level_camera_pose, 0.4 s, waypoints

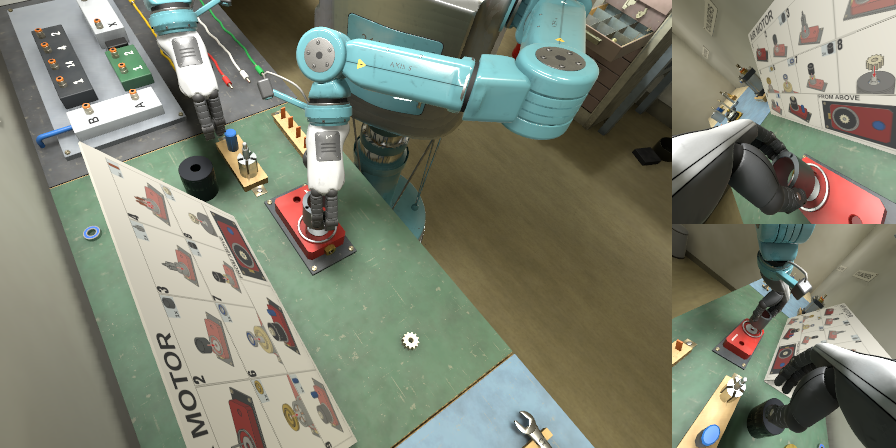R -172 477 500, 0 100 -1, 35 -1 -94, 26, tips 15 26 124, 24 68 125, 7 67 125. L 10 520 369, -3 100 0, -16 0 99, 45, tips 15 -16 124, 21 -76 125, 4 -76 125. Base. Camera 621, 6 84 54, 100 -8 0
R457619375500600499535499406026t500500500i500500500m500500500 L502630342497600500484500599045t500500500i500500500m500500500 B500500500

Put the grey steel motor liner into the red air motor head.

R457619375500600499535499406027m500499500 L503632342497600500484500599030t503473494i499517496m500509498
